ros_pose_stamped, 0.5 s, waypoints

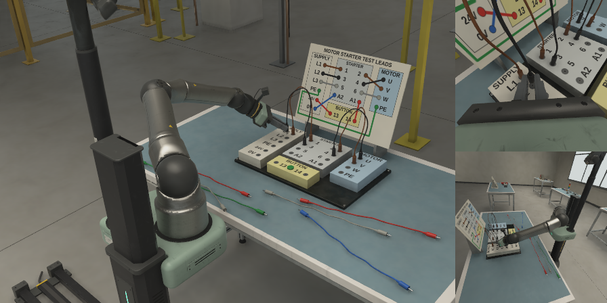R 700 174 939, 57 -57 -59, -71 -71 0, 12. Base. Camera -710 -1002 1888, 60 63 -49, 70 -71 -7
pose: {position: {x: 0.7002, y: 0.1740, z: 0.9389}, orientation: {x: 0.825, y: -0.340, z: 0.417, w: 0.174}}
gripper: {position: 0.0116}
base: {forward: 0.0000, left: 0.0000, turn_left: 0.000}

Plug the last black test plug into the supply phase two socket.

pose: {position: {x: 0.6987, y: 0.1747, z: 0.9315}, orientation: {x: 0.821, y: -0.341, z: 0.423, w: 0.174}}
gripper: {position: 0.0000}
base: {forward: 0.0000, left: 0.0001, turn_left: 0.000}
